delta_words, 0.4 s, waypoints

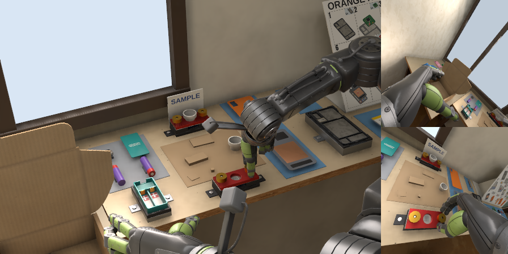R 101 855 1113, 0 100 0, 5 0 100, 28, tips 15 25 125, 24 67 125, 7 68 125, -10 42 56, -22 41 51. L -80 611 666, -12 39 91, 99 10 9, 96, tips 15 12 123, 21 -106 124, 4 -106 125, -13 -107 122, -28 -104 102. Base. Camera 900, -2 56 83, 100 4 0

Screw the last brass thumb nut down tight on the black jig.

R near 1 ccw 6 open 2t500500500i500501501m500502500r500498506l501499504 L left 1 near 1 tipaway 0 B500500500
